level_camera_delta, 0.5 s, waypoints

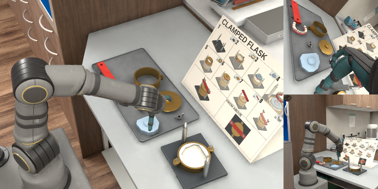R 46 945 823, 0 100 0, 46 0 89, 78, tips 10 -18 100, 16 26 70, 4 120 94. Base. Camera 1038, 0 72 70, 100 0 0

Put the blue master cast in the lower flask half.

R470544533501496500501t500500500i500500500m499500500 B500500500
